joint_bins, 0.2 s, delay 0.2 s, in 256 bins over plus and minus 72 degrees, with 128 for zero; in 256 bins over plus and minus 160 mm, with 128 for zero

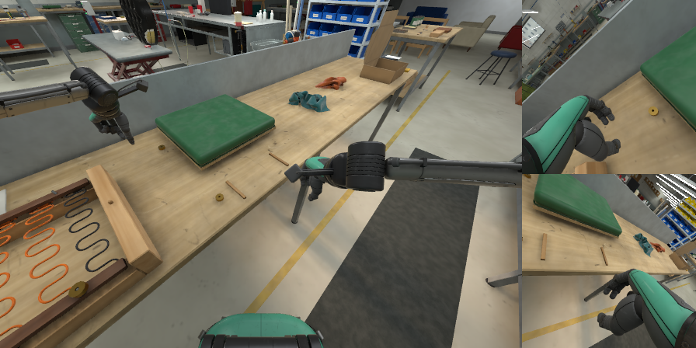R joints 104 60 -106 134 45 -69 80, 443 -121 95, 3 0 -100, 100 9 3, 34, tips 15 22 124, 24 71 125, 6 71 125, -10 40 66, -21 39 59. L joints 111 54 -111 73 61 -69 77, 640 460 122, 1 3 -100, -65 -76 -3, 34, tips 15 -22 125, 24 -71 125, 6 -71 125, -10 -40 66, -21 -39 60. Torso joints 217. Base. Head 0 38. Camera 146 13 468, 69 -1 -73, 0 -100 1

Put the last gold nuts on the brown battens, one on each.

128 112 129 121 129 123 136 106 128 128 128 128 128 128 128 128 128 128 128 128 128 128 128 126 125 129 124 130 134 122 107 128 128 128 128 128 128 128 128 128 128 128 128 128 128 128 128 128 128 128 128 128
